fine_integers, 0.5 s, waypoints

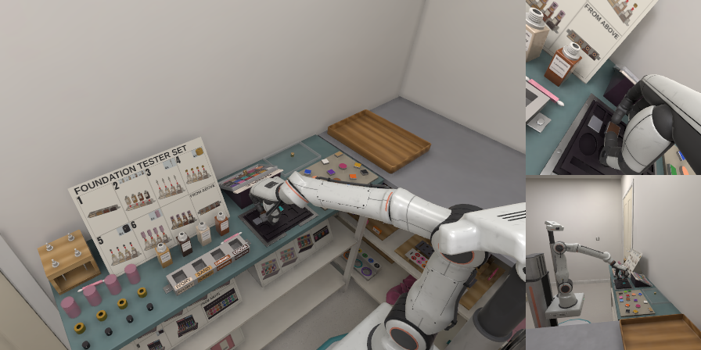R 607 73 25, 10 -10 -99, 99 0 10, 9, tips 25 45 155, 25 86 157, 9 64 89, -15 61 80, -31 59 72. Base. Camera -45 585 930, 60 -46 -66, -61 -79 0
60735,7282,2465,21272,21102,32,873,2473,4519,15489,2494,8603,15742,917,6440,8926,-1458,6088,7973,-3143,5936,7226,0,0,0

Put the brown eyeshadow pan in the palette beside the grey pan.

60623,7327,2136,21359,21004,15,0,2554,5377,15095,2615,7772,15368,919,6450,8929,-1489,6127,7960,-3044,5938,7268,-6,-3,-4
